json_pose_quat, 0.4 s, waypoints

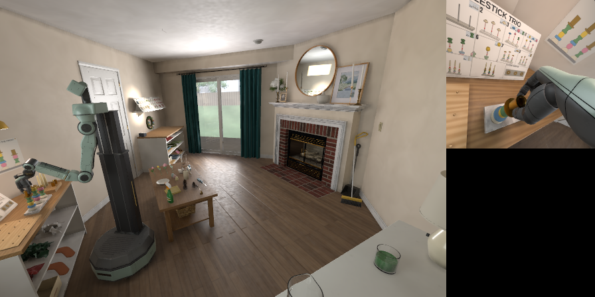R 318 -449 181, -1 -1 -100, -9 -100 1, 13, tips 17 34 149, 24 77 150, 8 53 84, -14 51 75. Base. Camera 1353 1292 853, -94 -16 -29, -15 99 -4
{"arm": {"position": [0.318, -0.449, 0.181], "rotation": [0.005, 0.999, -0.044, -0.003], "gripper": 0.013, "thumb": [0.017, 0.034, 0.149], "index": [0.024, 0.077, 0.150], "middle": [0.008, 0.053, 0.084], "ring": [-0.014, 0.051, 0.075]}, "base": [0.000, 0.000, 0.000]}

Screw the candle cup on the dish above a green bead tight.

{"arm": {"position": [0.319, -0.449, 0.181], "gripper": 0.020, "thumb": [0.020, 0.029, 0.148], "index": [0.021, 0.083, 0.150], "ring": [-0.014, 0.051, 0.074]}}
